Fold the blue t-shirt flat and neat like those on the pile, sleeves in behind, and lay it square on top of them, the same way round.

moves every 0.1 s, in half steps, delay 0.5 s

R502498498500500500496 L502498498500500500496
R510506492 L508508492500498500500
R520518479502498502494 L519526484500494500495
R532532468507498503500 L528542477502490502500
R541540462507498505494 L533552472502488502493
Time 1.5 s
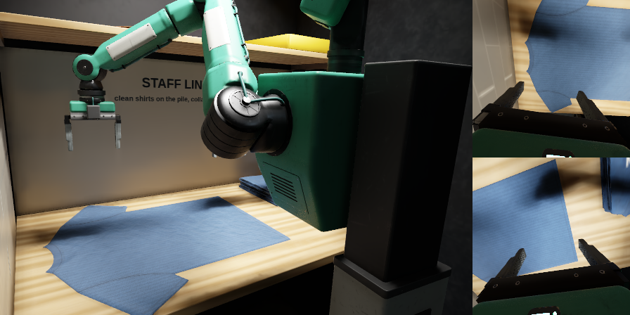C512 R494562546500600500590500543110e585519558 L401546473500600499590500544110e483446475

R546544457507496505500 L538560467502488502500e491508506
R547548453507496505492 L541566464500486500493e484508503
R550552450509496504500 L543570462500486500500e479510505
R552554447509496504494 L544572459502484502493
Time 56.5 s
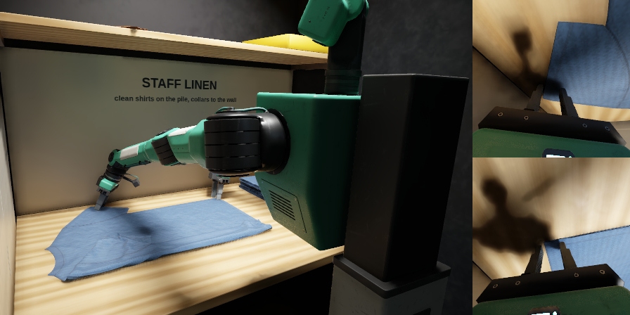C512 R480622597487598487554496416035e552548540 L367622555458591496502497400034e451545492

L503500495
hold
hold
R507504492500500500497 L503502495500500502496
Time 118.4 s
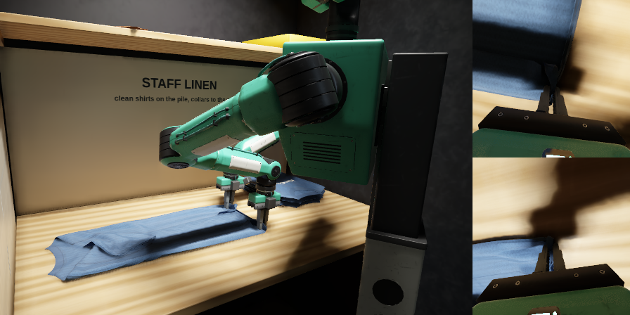C512 R495622568495600497584506554008e572528609 L527621520495600497584506554008e461540463

hold
R504492499502500498500 L502492500502500498500
R507480503503500495500 L506480501503500495500
R509470504505500495500 L509470504505500495500
R512462506505500495500 L513466503505500495495
R516458507505500493500 L515460505505500493500
R516456507505500493500 L516458507505500493500
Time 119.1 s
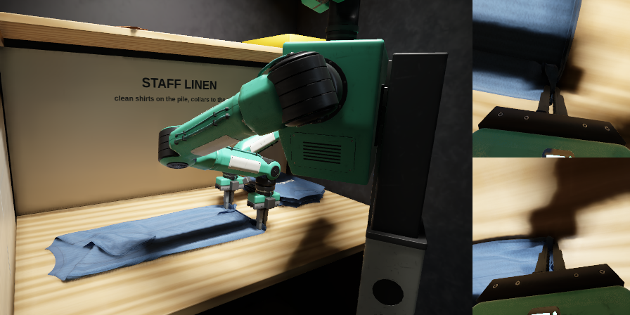C512 R494622568496600497584505554008e571528609 L526621520496600497584505554007e460540463

R516454507507500492500 L514454509505500493500
R514450509507500492500 L516452509504500491500
R516448509506500490500 L516450509506500490500e492482502
R518446508506500490500 L518448506506500490500
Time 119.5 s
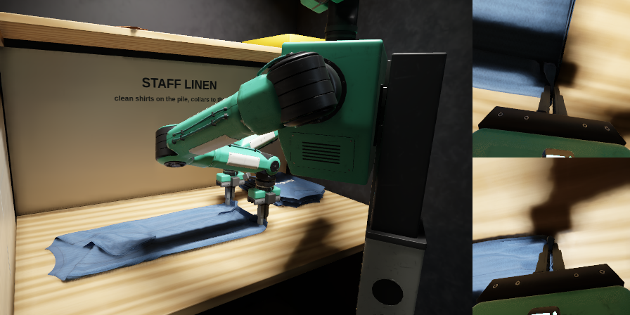C512 R496616569500600500584501554007e572525610 L528615521500600500584500554004e459538462

R518444508506500490495 L518446508506500490500
R518442508506500490500 L521444510506500490500
R519444510508500488500 L521444510508500490500
R519442510508500488500 L519444510508500490500
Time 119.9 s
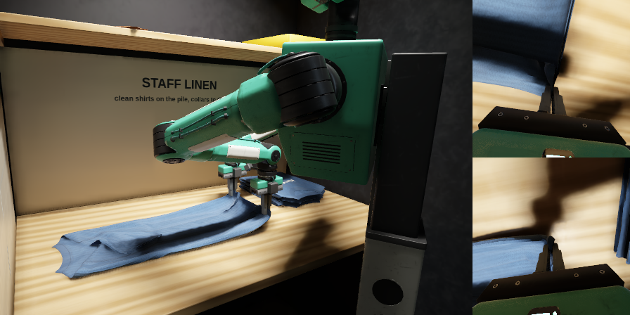C512 R499606572505600503584494554007e574521611 L531605523506600503584493554004e457535462

R519442510506500490500 L518444508506500488500
R520442508506500490500 L518442508506500488500
R521442510508500488500e497474503 L521444510506500490500
R519442510508500488500 L521444510508500490500
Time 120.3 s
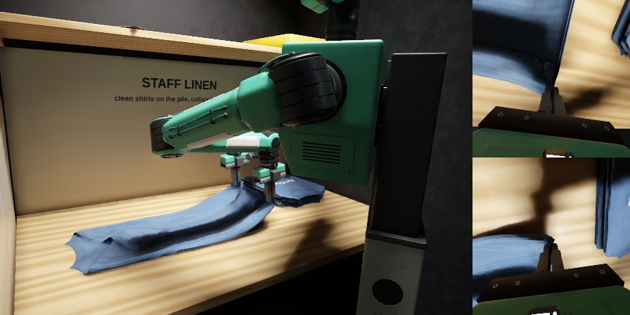C512 R503595574512599508583486553004e575516612 L535594526512599508583485553004e456532462

R518444508506500490500 L519446510508500490500e499486504
R518446506506500490500 L518446508506500490500e499486504
R518448508506500490500 L518448508506500490500e499486504
R518450508506500490500 L518450506506500490500
